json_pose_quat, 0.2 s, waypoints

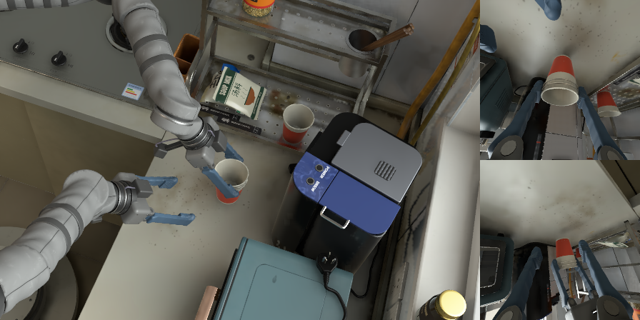R 602 73 110, 61 45 -65, -59 80 0, 82. L 706 155 127, 52 4 -85, -8 100 0, 71. Camera 734 -521 1312, -1 52 -85, 98 19 10
{"right": {"position": [0.602, 0.073, 0.110], "rotation": [0.397, -0.284, 0.863, 0.130], "gripper": 0.082}, "left": {"position": [0.706, 0.155, 0.127], "rotation": [0.271, -0.037, 0.962, 0.011], "gripper": 0.071}}

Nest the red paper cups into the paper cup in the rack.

{"right": {"rotation": [0.397, -0.282, 0.864, 0.129]}, "left": {"position": [0.727, 0.200, 0.177], "rotation": [0.270, -0.083, 0.959, 0.024], "gripper": 0.068}}
